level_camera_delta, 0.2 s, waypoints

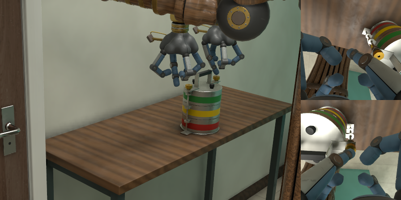R 278 494 1883, 0 100 0, 99 0 13, 15, tips 0 0 179, 34 0 132, 0 34 132, -35 0 132. L 113 492 1694, 0 100 1, -36 -1 93, 16, tips 0 1 179, 34 0 132, 0 -34 132, -34 0 132. Camera 711, 1 32 95, 100 -4 0

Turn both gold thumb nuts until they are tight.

R499514500500502500501i500500500m500500501r500500501 L500500499499457500499t500499499i500500501m500500500r500500500
